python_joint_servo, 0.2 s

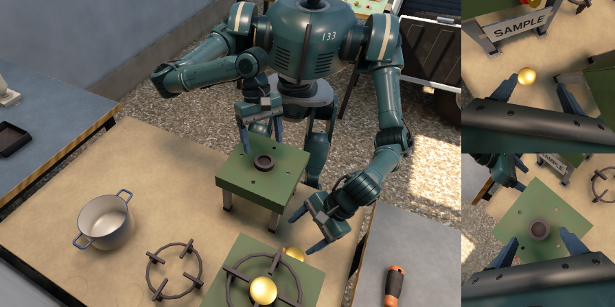R joints 80 31 -59 112 -103 99 36, 453 -66 251, 30 24 -93, 62 -78 0, 84. L joints 55 14 -36 69 -123 86 -20, 606 74 95, 20 -45 -87, -80 -59 13, 79. Torso joints 353. Base. Camera 990 -11 803, -65 -17 -74, -24 97 -2
right.servo_j([1.389, 0.544, -1.036, 1.963, -1.804, 1.729, 0.630])
right.gripper.move(0.084)
left.servo_j([0.958, 0.252, -0.634, 1.213, -2.139, 1.502, -0.354])
left.gripper.move(0.079)
torso.move(0.353)
base.move(0.000, 0.000, 0.000)

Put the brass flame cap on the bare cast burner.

right.servo_j([1.391, 0.543, -1.036, 1.963, -1.803, 1.730, 0.631])
left.servo_j([0.951, 0.234, -0.650, 1.252, -2.265, 1.513, -0.190])
